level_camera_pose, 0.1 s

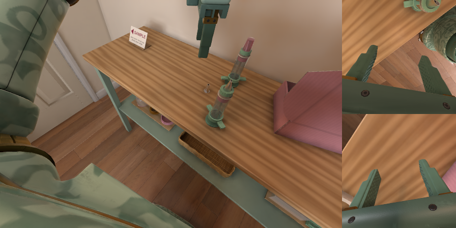R 462 334 40, 0 100 -1, -27 1 96, 62. L 74 177 334, -1 100 1, -5 1 -100, 66. Base. Head 29 54. Camera 437, 0 81 58, 100 0 0
R615584260500600499473501596062 L518544334499600501495501400066 B500500500 E500500

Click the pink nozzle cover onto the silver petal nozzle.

B495464516 E499500
